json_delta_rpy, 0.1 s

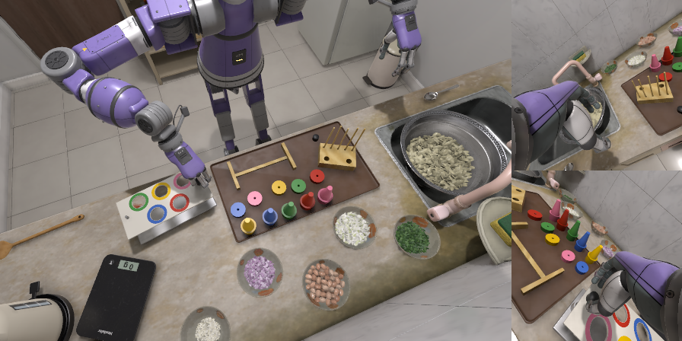R 428 -259 130, 1 -1 -100, 93 37 1, 34, tips 15 23 124, 24 72 125, 7 71 125, -10 40 66. L 333 401 268, 0 0 -100, -100 -7 0, 60, tips 15 -9 124, 24 -85 126, 6 -85 125, -10 -40 66. Base. Camera 806 -199 855, -42 13 -90, 34 94 -2

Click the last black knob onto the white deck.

{"right": {"position": {"x": -2.4, "y": 16.6, "z": 4.0}, "rotation": {"roll": -0.9, "pitch": -0.2, "yaw": 1.3}, "grip": 0.39}}
